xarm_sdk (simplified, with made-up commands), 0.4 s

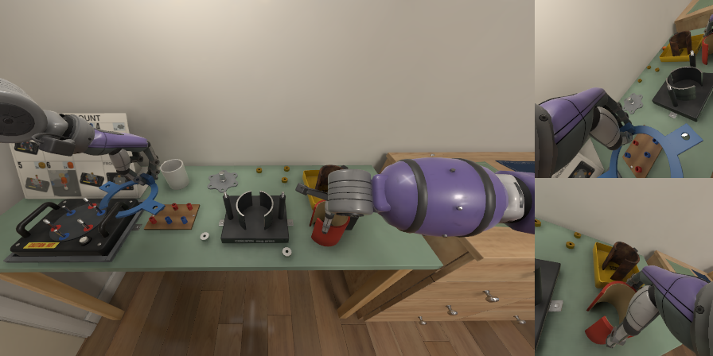R 477 -180 891, 1 0 -100, 84 -54 0, 90, tips 15 -4 125, 22 102 125, 4 100 126, -13 95 122. L 493 286 1023, 0 0 -100, -91 42 0, 8, tips 15 -35 124, 24 -57 125, 5 -58 126, -10 -43 55. Base. Head 0 42. Camera 175 0 1304, 74 0 -67, 0 -100 0
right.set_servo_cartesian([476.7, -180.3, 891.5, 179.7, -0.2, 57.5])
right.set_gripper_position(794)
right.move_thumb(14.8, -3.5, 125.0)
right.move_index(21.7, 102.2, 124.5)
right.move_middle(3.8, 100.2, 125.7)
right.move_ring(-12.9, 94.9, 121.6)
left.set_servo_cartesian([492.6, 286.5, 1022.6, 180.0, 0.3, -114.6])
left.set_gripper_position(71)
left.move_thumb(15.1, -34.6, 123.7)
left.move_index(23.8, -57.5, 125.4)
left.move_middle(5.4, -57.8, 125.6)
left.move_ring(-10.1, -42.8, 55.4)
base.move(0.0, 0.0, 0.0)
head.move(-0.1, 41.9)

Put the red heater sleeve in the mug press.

right.set_servo_cartesian([476.3, -179.1, 928.8, 180.2, 0.1, 62.3])
right.set_gripper_position(664)
right.move_thumb(18.8, 57.5, 116.6)
right.move_index(20.4, 61.1, 125.5)
right.move_middle(4.5, 76.1, 123.7)
right.move_ring(-12.9, 93.9, 121.6)
left.set_servo_cartesian([492.8, 286.4, 1022.9, 179.9, 0.3, -114.6])
left.set_gripper_position(0)
left.move_thumb(16.9, -51.6, 117.8)
left.move_index(22.0, -48.1, 121.9)
left.move_middle(5.5, -50.7, 122.3)
left.move_ring(-10.1, -42.4, 55.6)
base.move(-0.2, 0.1, 0.0)
